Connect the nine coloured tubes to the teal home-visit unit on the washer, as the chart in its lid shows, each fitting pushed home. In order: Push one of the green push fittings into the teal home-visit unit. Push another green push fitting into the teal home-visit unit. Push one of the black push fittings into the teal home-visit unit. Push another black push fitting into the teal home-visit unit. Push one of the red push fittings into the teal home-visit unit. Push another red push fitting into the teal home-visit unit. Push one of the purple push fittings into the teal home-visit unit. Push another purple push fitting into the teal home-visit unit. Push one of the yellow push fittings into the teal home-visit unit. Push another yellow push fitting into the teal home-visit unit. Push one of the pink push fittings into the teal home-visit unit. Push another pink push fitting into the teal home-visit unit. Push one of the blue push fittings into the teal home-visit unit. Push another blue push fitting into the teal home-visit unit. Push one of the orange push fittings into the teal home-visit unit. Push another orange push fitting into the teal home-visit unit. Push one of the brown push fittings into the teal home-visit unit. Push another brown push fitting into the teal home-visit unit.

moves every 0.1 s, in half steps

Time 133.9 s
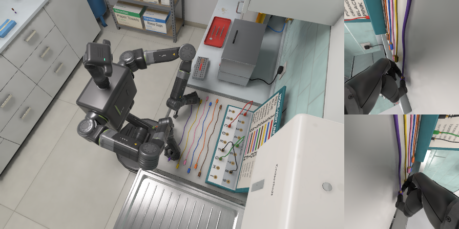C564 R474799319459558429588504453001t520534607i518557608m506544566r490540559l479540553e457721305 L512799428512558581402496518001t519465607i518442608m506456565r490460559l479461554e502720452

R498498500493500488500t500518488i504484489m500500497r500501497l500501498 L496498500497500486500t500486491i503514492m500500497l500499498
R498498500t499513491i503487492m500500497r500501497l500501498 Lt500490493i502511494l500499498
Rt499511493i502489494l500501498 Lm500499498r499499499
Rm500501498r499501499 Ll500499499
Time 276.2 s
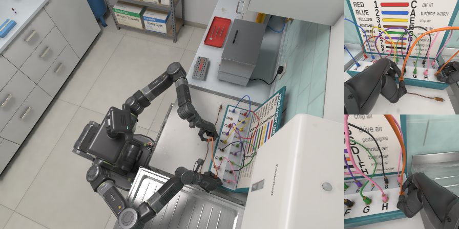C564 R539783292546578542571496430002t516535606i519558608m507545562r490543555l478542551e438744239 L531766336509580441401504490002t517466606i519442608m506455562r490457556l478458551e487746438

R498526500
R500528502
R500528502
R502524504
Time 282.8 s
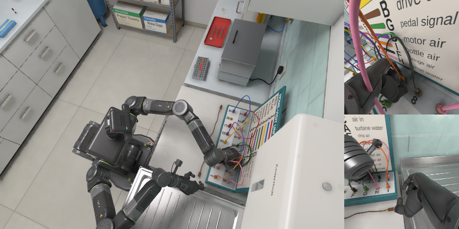C564 R513766287544580540571497429015t517526607i517568608m507544574r490540566l479539560e419734229 L564784311520596480421504439002t519466607i519443608m506455562r490457556l478458551e495745375

L500530502
L500526502
L502528502
hold
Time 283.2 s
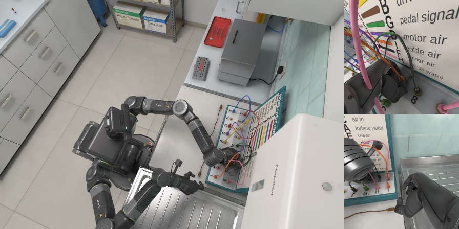C564 R513767287544580540571497429015t517526607i517568608m507544574r490540566l479539560e419735229 L564785311520596480421504439002t519466606i519443608m506455562r490457556l478458551e496746375

L502528502
hold
hold
hold
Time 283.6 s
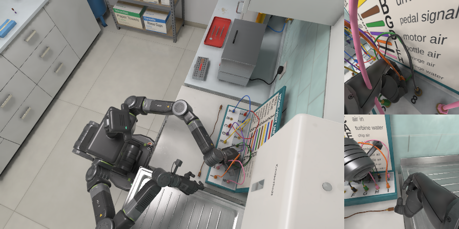C564 R513767287544580540571497429015t517526607i517568608m507544574r490540566l479539560e419735229 L564785311520596480421504439002t519466606i519443608m506455562r490457556l478458551e496746374

Rt500499500i500501500 L500516502t502473483i505524483
Rt499493501i499507500 L500504502t502478487i504520487m500500502r500501501l500500501
Rt498488503i498512503 L500502502t500490495i501508495m500501507r500502505l501501503
Rt497485510i498516511 L500500502t499501500i499496499m500501507r500501506l501502507
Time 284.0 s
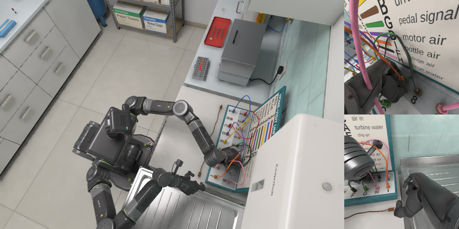C564 R513767287544580540571497429029t516516609i516578611m507544574r490540566l479539560e419735229 L564785311519596480421503439002t519466606i518443608m507456567r490458559l478459553e496746374

Rt499486514i499515516 L498500502t499504501i499493500r500502508l501502505
Rt501491512 L498498502i499493500m500500502
Rt501496506 L496496502t499503500m500500502l500500502
Rt500500502 L496490500i500499500m500500505l500500502
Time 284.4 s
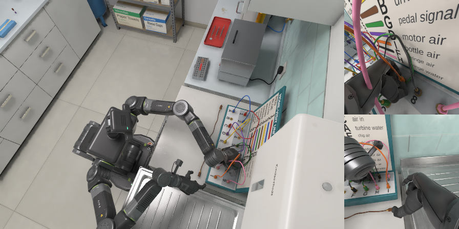C564 R513767287544580540571497429047t516505623i515590625m507544574r490540566l479539560e419734229 L564785311519596481421503439009t517470607i518436607m507456571r490460565l478461558e496746374

Rt500499501 L496484502i500501500r500500501
Rt500498501 L494476502t500499500m500500502l501500501
L492468506i500501500
L488460509
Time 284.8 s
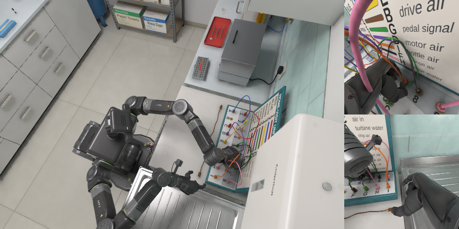C564 R513766287544580540571497429049t516503624i515590625m507544574r490540566l479539560e419734229 L563780311519596480421503439008t517469607i518437607m507457574r490460566l479461559e495744374

L479456515
L465456520
Re502502500 L449460529e496468544
L438468537e497468554
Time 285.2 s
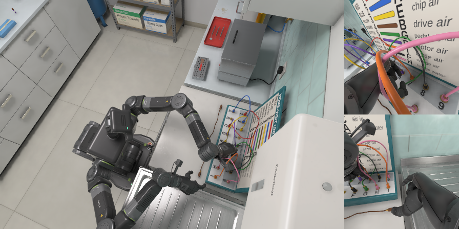C564 R513767287544580540571497429049t516503624i515590625m507544574r490540566l479539560e419734229 L555771315519596480421504439008t517469607i518437608m507457574r490460566l479461559e494738380

L430472542e497472556
L426474542502502502500e495476556
L428476546510508503500
L435480551518514505500t500503500i500497500
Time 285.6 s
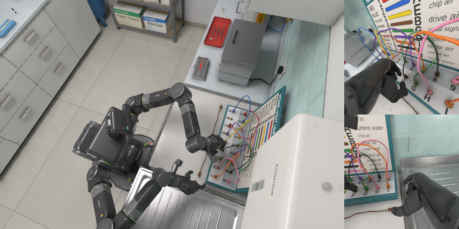C564 R513766287544580540571497429049t516503624i515590625m507544574r490540566l479539560e419734229 L541767324518597484419506442008t517469607i518437608m507457574r490460566l479461559e493732393

L453488558524516507500t500509500i499491500e482468545
L469494566526518507500t498513501i498486500e480468547
L483498569526518507500t497515506i498484507e486482547
R498500504498498502500 L493502566526518507500t497515513i498484516e494498544
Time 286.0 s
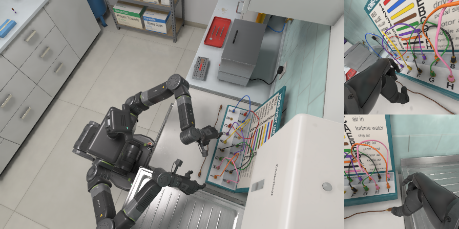C564 R513767287544580540571497429049t516503624i515590625m507544574r490540566l479539560e419734229 L535766338514599499412512454032t515485611i515419613m507457574r490460566l479461559e490727403

R501506510490496506500 L501504564524516507500t502514515i499489515e496502540
R501512518481494513500 L505506562524516507500t501509510e496502536
R501516522473494517500 L505506560524518505500i500499502
R501516524469494520500 L507506556526518505500t499501501
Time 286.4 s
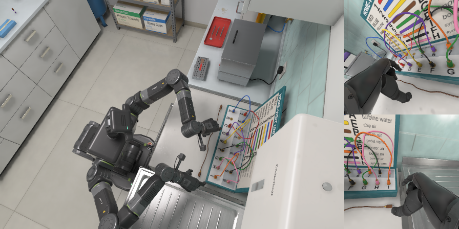C564 R513770290534589530574494433049t516503624i515590625m507544574r490540566l479539560e423731233 L536767351511598515407515468048t516496624i515410625m507457574r490460566l479461559e488727411

R499518522469492522500 L509506556526518505500
R499516520469492522500 L511506554526516505500
R501514518469492522500 L511506552524518505500
R501514518469492522500 L511508552524518505500
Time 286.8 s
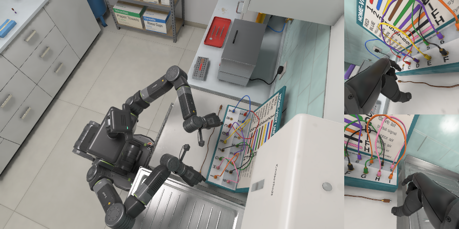C564 R513774293519598511579492439049t516503624i515590625m507544574r490540566l479539560e430727243 L538769362510595531403516482048t515497624i515410625m507457574r490460566l479461559e487729418

R501514516469492522500 L511508552524518505500e491504528
R501514516469492522500 L513508549526516505500e491502526
R499514516469492522500 L513508549526518505500e493506526
R499514514469492522500 L513508549524518505500e494510530
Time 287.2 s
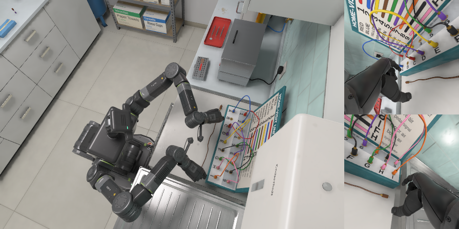C564 R513777296503599490583492446049t516503624i515590625m507544574r490540566l479539560e437724253 L542771373511588546401514498048t515497624i515410625m507457574r490460566l479461559e486729424

R499516514469492522500 L513512551524518505500
R501514514469492520500 L513512551524516505500
R501514514469492520500 L513514551526518505500
R499516514469492522500 L513516551526518505500
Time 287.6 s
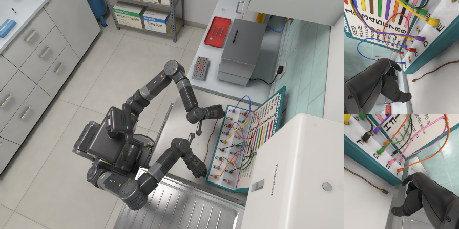C564 R513780298490594468587493452049t516503624i515590625m507544574r490540566l479539560e443724265 L545773384515579559401510512048t515497624i515410625m507457574r490460566l479461559e484732431

R499516514469492522500 L513520551524518505500
R499516512469492522500 L513524551524516505500
R501518512469492522500e535530550 L513532553524518505500
R501520514469492520500e536542540 L513538553524518505500
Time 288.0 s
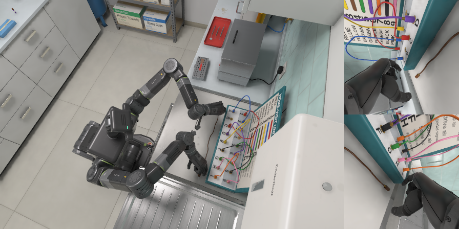C564 R513784300478582448591497458049t516503624i515590625m507544574r490540566l479539560e448726276 L548779396520569570403503525048t515497624i515410625m507457574r490460566l479461559e482737438

R501522514471490519500e536546538 L510542546522516505500e496538532
R499522512469490520500e532544542 L508544536520514503500
R499526510469492522500e530548543 L505546526518512503500e505540518
R499526510471492519500e528550541 L503538516514508501500e507538514
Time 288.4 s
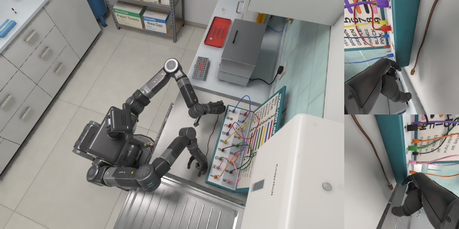C564 R513788302471566430593502464049t516503624i515590625m507544574r490540566l479539560e455735283 L551788403525559577406496534048t515497624i515410625m507457574r490460566l479461559e481744444

R498530508479494515500e523552527 L498534508508504502500
R498528504486496509500e521546517 L498524502
R498516500492498504500e512530509 L498510500
hold
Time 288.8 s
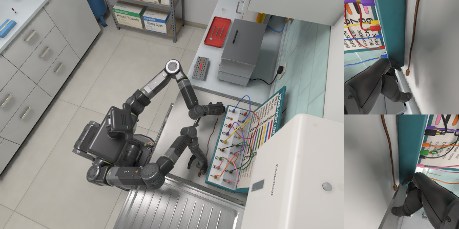C564 R513792303469557424594505466049t516503624i515590625m507544574r490540566l479539560e458743287 L551792404526557578406495535048t515497624i515410625m507457574r490460566l479461559e482747445

R494502500500500500500 L496500500
hold
hold
hold
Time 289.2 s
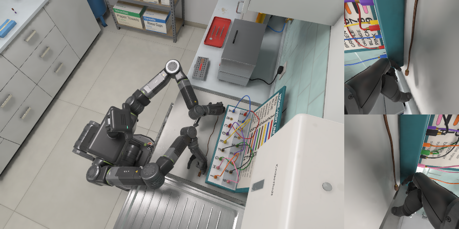C564 R513793303469557424594505466049t516503624i515590625m507544574r490540566l479539560e459744287 L551793404526557578406495535048t515497624i515410625m507457574r490460566l479461559e482747445

R498496498
R498496496 L496494496
hold
hold
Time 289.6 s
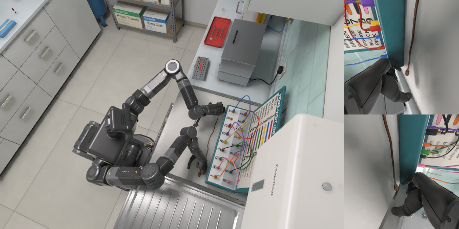C564 R513793303469557424594505466049t516503624i515590625m507544574r490540566l479539560e459744286 L551793404526557578406495535048t515497624i515410625m507457574r490460566l479461559e482747445

R496498498
hold
hold
L500510498500504500500
R498498498 L502522498500506500500
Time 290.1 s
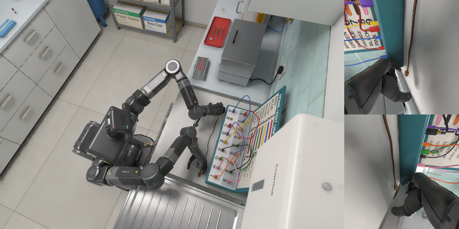C564 R513793303469557424594505466049t516503624i515590625m507544574r490540566l479539560e458743286 L551794404527558577407495536048t515497624i515410625m507457574r490460566l479461559e482748445

R498508498500498500500 L500524500
R496520498500496500500e508524492 L498516500
R496522498e507528490 L490508503
R496520498e508528494 L484502505
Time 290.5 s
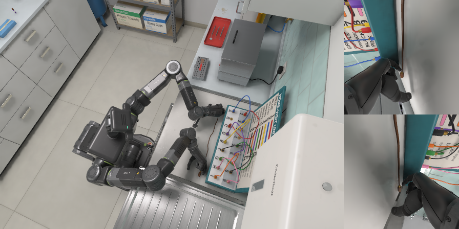C564 R513797302471557423594505468049t516503624i515590625m507544574r490540566l479539560e459747285 L550798404528558577407495537048t515497624i515410625m507457574r490460566l479461559e483750446

R490508501e504516496 L480496507
R482502505e504516494 L480498507
R480498505e502506498 L480498505
R480498505e498496498 L480496505
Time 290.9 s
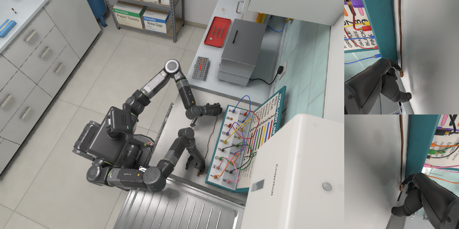C564 R510798303471557423594505468049t516503624i515590625m507544574r490540566l479539560e460749283 L547798405528558577407495538049t515497624i515410625m507457574r490460566l479461559e481751448

R480496505e496488502 L480496505
R480496505e496488504 L482496505
R488494503 L490494503
R498492498t500501499i500497496 L500490500t500499499i500503496
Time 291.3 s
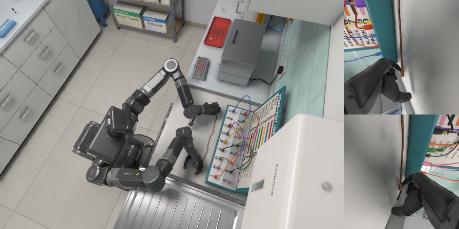C564 R508797304471557423594505467048t516503624i515590625m507544574r490540566l479539560e459747284 L544797406528558577407495537048t515497624i515410625m507457574r490460566l479461559e479751450

R504494494502504502500t500504495 L506494498502494502500t500496495
R506496492502508504500t500510500i500492501m500500499r500500499l500500499 L508496498502490504500t500491500i501508501m500500499r500500499
R505500488502510506500t499500499i499500498m499500500r499500500l501500500 L508498500502488506500t500500499i500500498m500500501r501500500
R503504488502508504500t500501495i500498492 L510500503500490504500t500499495i500502492m500500501r501500500
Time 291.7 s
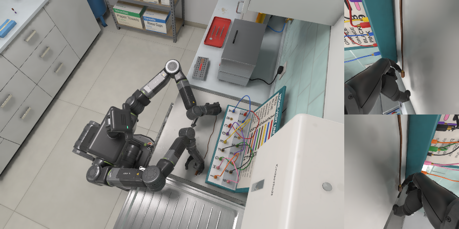C564 R509797302465557426592508463040t515508623i515584622m506544574r490540566l479539559e460747284 L546797407521557579405492531041t515492622i515416621m507457574r491460566l479461559e482750447

R501504486502506504500t500503488i500500492m500500501r500500501 L510500505500492504500t500500493i500500492r500500501
R501502486500506504500i500496490 L508502506502492504500t500495489i501504490r499500500
R503500488500508504500t499503492i500496493 L508500502502492504500t500496492i501504493
R506500492502508502500t500504494i501494494 L508500500502492502500t501494492i501506494
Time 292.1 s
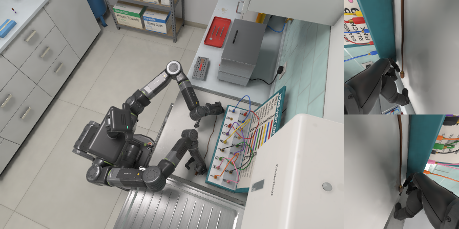C564 R510798300460557428590511458033t515513610i515579609m506544575r490540566l479539560e460749284 L548798408515557581404489526033t516487610i516421609m507457575r490460566l479461559e484749444

R506498494502506502500t501505496 L508496498500492502500
R506496494502506502500t501506498i501494499 L508496498500492504500t501494497i501506499
R506496494502506504500t501508499i501495500 L508494498500492504500t500492499i500505500
R506498494i501495500 L506496496502494502500t500493500i500505500
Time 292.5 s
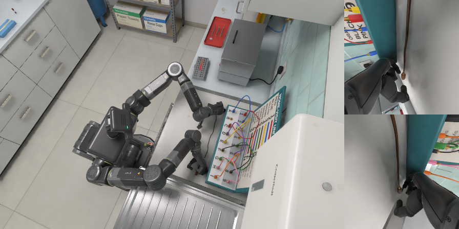C564 R511797299455557431588514455021t516522607i517572608m506544575r490540566l479539560e460749285 L550798407509557582403486520021t516479606i517429608m507457575r490460566l479461559e486748441

R506498494500502502500t501509500i500495500 L508496498t501491500i500505500
R506498494500502500500t501506500i500495500 L508498498500498500500i500505500
Rt500499499i500497499m500500499r500500499 Lt500500499i501505499m500500499r500500499
Rt500506496i502489495m500500497r500500497l500500498 Lt500492496i502512495m500500497r500500497l500500498
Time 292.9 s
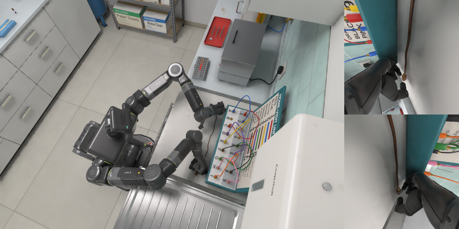C564 R512797299455557431588514454012t517527606i518565607m506544574r490540566l479539560e460750286 L551798407508557582403486519011t517473606i518437607m507457574r490460566l479461559e486748440

Rt501515493i503483491m500500497l500500497 Lt502484492i504518490m500500497l500500497
Rt502517493i503484492m500500497r500500497 Lt502485494i503513494m500500497r500500497
Rt500495503i498509505m500500502r500500502l500500502 Lt500507504i498489506m500500502r500500502l500500502
Rm500500502r500500502l500500502 Lt499510505r500500502l500500502
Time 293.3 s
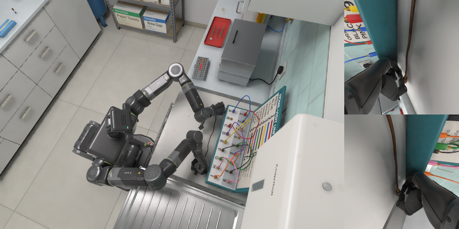C564 R512797299455557431588514454000t518535603i519558605m506543572r490540564l479539558e460750286 L552798407508557582403486519001t518465604i520442606m507457572r490460564l479461558e487748440

Rm500500502r500500502 Li498488505r500500502
R496498500m500500501r500500501l500500501 L496496500i499496500r500500501l500500501
L498496500i499498500
Ri500501500
hold
Li499498500
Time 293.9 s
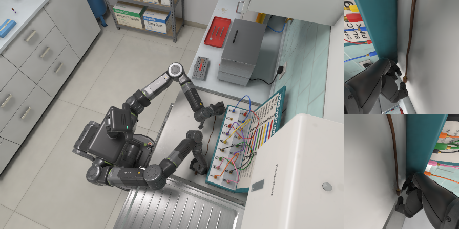C564 R512797299455557431588514454010t517529606i518565608m506543574r490540566l478539560e460750286 L551798407508557582403486519010t517471606i518435608m507457574r490460566l478461559e486748440

hold
R498500498500498500500 L498500500500502500500
R500506498500494500500 L496506500500506500500
R500512498500492500500 L494510500500508500500
R500514498e504516496 L496512502
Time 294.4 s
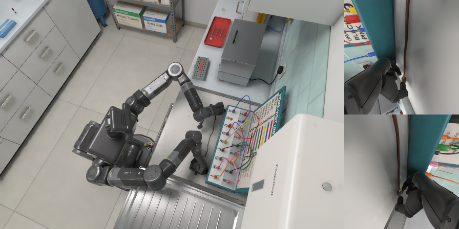C564 R512799299457557430589514457010t517529606i518565608m506543574r490540566l478539560e460750285 L551799407511557581404486523011t517471606i517434608m507457574r490460566l478461559e486749441

R500508498e506520498 L498508502i500501500e502500502
Le502494494
R498500498i500502501
hold
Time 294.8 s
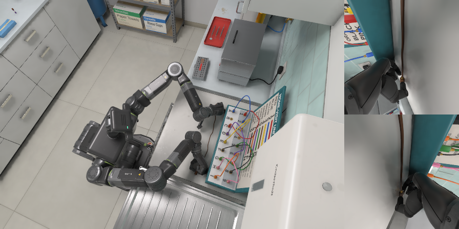C564 R513800299458557429589514457010t517529606i518564607m506543574r490540566l478539560e461752285 L551800408512557581404487523011t517471606i517434608m507457574r490460566l478461559e486749441

hold
Rt500502500i500498500 Lt500498500i500503500
Rt500505500i500496500 Lt500495500i500505500
Ri500495500 Li501505500
Ri500495500 Li501505500
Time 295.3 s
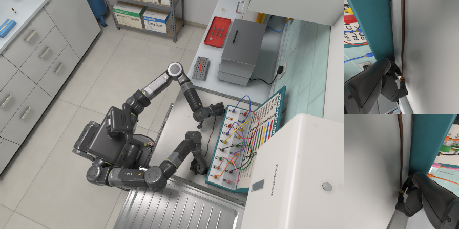C564 R513800299458557429589513457005t517533606i518562608m506543574r490540566l478539560e461752285 L551800408512557581404487523006t517467606i518437608m507457574r490460566l478461559e486749441

R496500498t500502500i501495500 Li501505500
Ri501495500 Lt500499500i501505500
Rt501501499i501496498 Lt500498500i500505500
Rt501511494i502489493m500500498r500500498l501501498 Lt501498499i501504498
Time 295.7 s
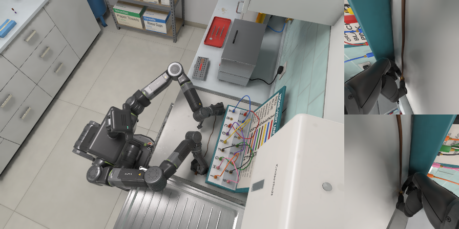C564 R513800299458557429589513457002t517534606i518559608m506543574r490540566l478539560e461752285 L551800408512557581404487523003t517466607i518441608m507457574r490460566l478461559e486749441

Rt503519488i504482487m500500497r500500497 Lt502489493i503512492m500500498r500499498l501500498
Rt503522486i505480486m500500497r500500497l501500497 Lt503480487i504519486m500500497r500500497
Rt503523485i505478485m500500497r500500497l500500497 Lt503478485i504520485m500500497r500500497l501500497
R498498500m500500497r500500497 L494502498t502477485i503522485m500500497r500500497
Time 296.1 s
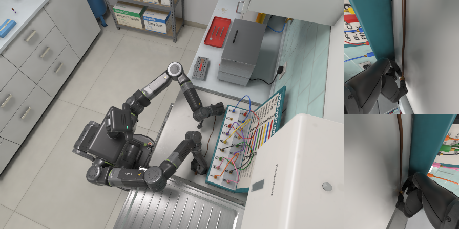C564 R513800299458557429589514457002t518534606i518558607m507544570r490540562l479539556e461752285 L551800408512557581404487523002t519466606i519442607m507457571r490460563l479461557e485749441

R498496500500500498500t502523484m500500497r500500497l500500498 L496498500500500500500m500500497r500500497l501500498
R496496500496500490500m500500497r500500497l501501498 L496496500498500492500t502477484m500500497r500500497l500499498
R496496500493500484500 L496496500497500482500m500500497r500500497l500500498
R496496498491500482500m500500497r500501498l500501498 L496496500497500480500m500500497l500500498
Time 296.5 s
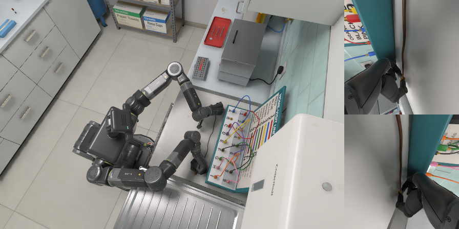C564 R513800299461557428590508457001t519534607i518557608m507544566r490540559l479540554e461752284 L551799408515558580403492523001t519466607i519443608m507456567r490460560l479460554e485749442

R498496498493500484500 L496496498497500484500m500500497r500499497l500499498
R498496498496500490500t501520487i504482488m500500497r499501498l500500498e500496508 L498498498497500490500t501478484i504520486m500500497l500499498
Rt500516490i503486491m500501497r499501498l500501498 Lt500482488i503516490r500499498l500499498
Rt499511493i502490494r500501498 L498498500t499487491i502512492m500499498r500499498l500499498
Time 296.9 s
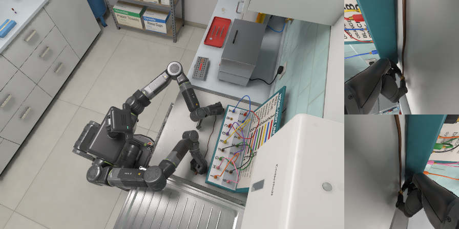C564 R513799299465557426590500457001t519535607i518558608m507544563r490541557l479541551e460750285 L551799408520558579403500524001t519465607i519442608m507456563r490459557l478459552e484750444

Rm500501499r500501499 Lt499489493i502510494
Rr500502499 Lt499488492i500512493m500499499r499499499
Lt501488493r499498500
Lt502489494i501510494
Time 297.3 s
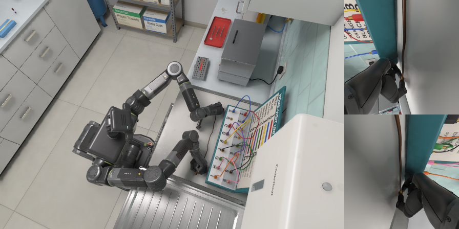C564 R513799299465557426590500457002t518535606i518558608m507545562r490543555l478542551e461751285 L551800408519558579403500524002t517465606i518442608m507455562r490458556l478458550e484750444

R498498498 L498496498
L500498498
R498500498
hold
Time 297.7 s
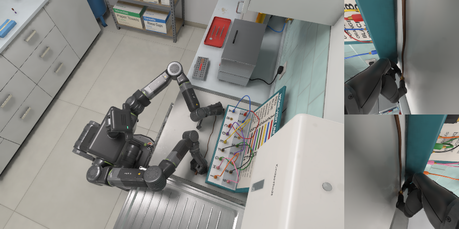C564 R513799299465557426590500457002t518535606i518558608m507545562r490543555l478542551e461751285 L551800408519558579403500524002t517465606i519442608m507455562r490457556l478458550e484750443

hold
hold
R498504498t500508496i502492496m500500501 L498502500t501492496i501508496
R498508498t499506497i501494497 L498508500t501494497i501506497
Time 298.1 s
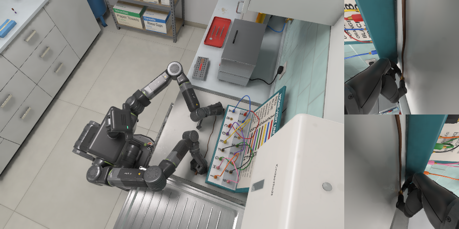C564 R513800299465557426590500457002t518535606i518558608m507545562r490543555l478542551e461751285 L551800408520558579403500524002t517465606i519443608m507455562r490457556l478458550e484750443

R498512498t500505497 L496512500t501496498i501504498
R498516498i501494497 L498514500m500500501
R498514498 L498516500l500500501
R498514498 Li500505498
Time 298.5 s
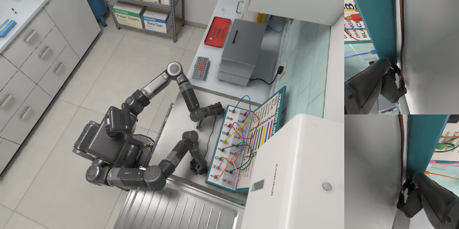C564 R513800299465558426590499457002t516535605i518558608m507545563r490543555l478542551e461752285 L551800408520558579403502523002t517465605i519442608m507455563r490457556l478458550e485751443

L498516498
hold
Rt502504499i501494498
Rt502503499i501495498
Rr500500501 Lt501497499
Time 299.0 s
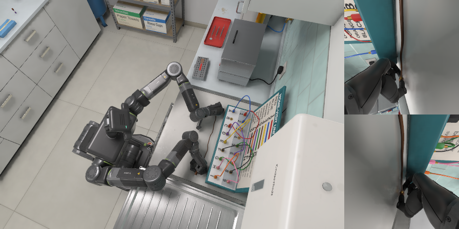C564 R513801298465558426590498457002t516535605i518558607m507545563r490543555l478542551e461752285 L551800408520558579403502523002t517465605i518442608m507455563r490457556l478458551e485751443

Rt502509496i502490495m500500502r500499502l500499502 Lt502491496i502510495m500500502r500501501l501500501
Rt503517491i504483490 Lt503482490i504517489r500501502
Rt504524485i505477484 Lt504476485i505523484m500500501r500500501
Rm500500499r500501499l500501499 Lm500500499r500500499
